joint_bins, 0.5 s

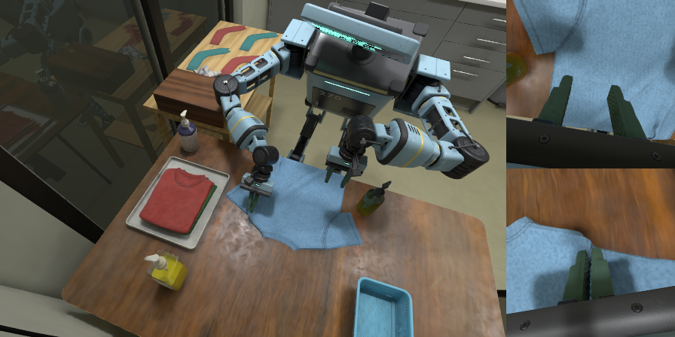R joints 113 33 -93 92 -134 63 -115, 676 -153 24, 61 4 -79, 9 -100 1, 5. L joints 126 26 -80 103 85 -98 81, 523 82 165, 17 0 -98, 8 -100 1, 42. Torso joints 309. Base. Camera 1053 0 871, -53 -22 -82, -43 90 4

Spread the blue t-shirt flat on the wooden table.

126 138 127 160 117 142 147 16 128 129 128 128 128 128 128 98 128 157 126 128
